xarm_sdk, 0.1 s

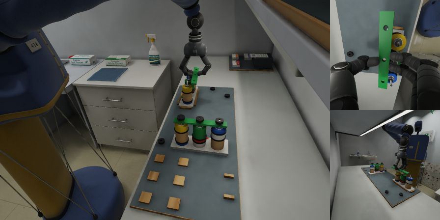R 833 14 170, 0 -1 -100, -93 36 0, 21, tips 0 -24 159, 15 20 160, -15 20 160. Camera 561 -896 600, 9 82 -56, 98 -16 -8
arm.set_servo_cartesian([832.9, 14.2, 170.2, -180.0, -0.4, -111.2])
arm.set_gripper_position(117)
arm.move_thumb(0.0, -23.8, 159.0)
arm.move_index(15.2, 19.6, 159.9)
arm.move_middle(-15.2, 19.8, 159.6)

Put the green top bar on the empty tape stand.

arm.set_servo_cartesian([820.2, 47.6, 180.2, -180.0, -0.4, -113.7])
arm.set_gripper_position(36)
arm.move_thumb(0.0, -19.9, 156.7)
arm.move_index(15.2, 17.0, 159.0)
arm.move_middle(-15.2, 17.3, 158.7)
